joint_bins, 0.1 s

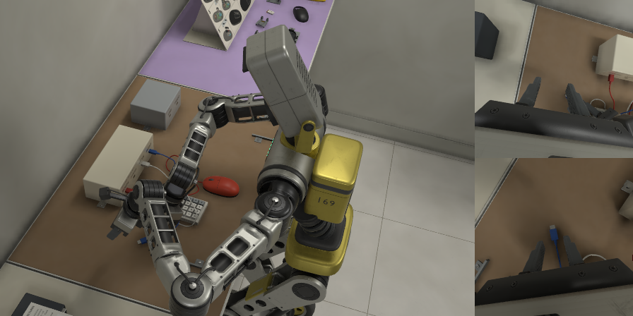R joints 72 -5 -88 91 -129 76 -128, 388 178 46, 32 32 -89, 71 -70 0, 38. L joints 92 73 -86 127 -108 77 -125, 440 280 159, 48 -2 -88, -1 -100 2, 50. Torso joints 361. Base. Camera -59 1112 1410, 16 -68 -72, -95 -30 7

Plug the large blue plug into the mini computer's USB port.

127 127 127 124 127 125 127 88 128 128 128 128 128 128 128 115 128 128 128 128
